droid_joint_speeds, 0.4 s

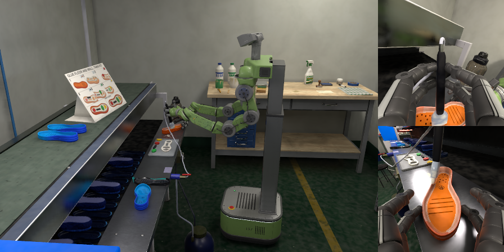R joints 12 -2 48 48 99 -98 38, 611 -77 31, 36 87 -35, 92 -39 0, 103, tips 18 -57 146, 18 62 147, -18 46 147, -18 -44 147. L joints -1 -17 60 69 76 -57 62, 652 17 179, 73 -68 -10, -65 -73 20, 9, tips 18 12 145, 18 -13 145, -18 -14 146, -18 13 146. Torso joints 582. Base. Camera -47 2258 869, 22 -92 -33, -97 -23 -1

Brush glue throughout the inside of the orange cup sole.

[0.00, 0.00, 0.00, 0.00, 0.00, 0.00, 0.00, 0.18, 0.000, 0.000, 0.000, 0.000, 0.000, 0.000, 0.000, 0.000, 0.000, 0.000, 0.000, 0.000, 0.13, 0.13, -0.04, -0.06, 0.06, -0.15, -0.14, 1.00, 0.000, 0.000, 0.000, 0.000, 0.000, 0.000, 0.000, 0.000, 0.000, 0.000, 0.000, 0.000, 0.000, 0.000, 0.000, 0.000]
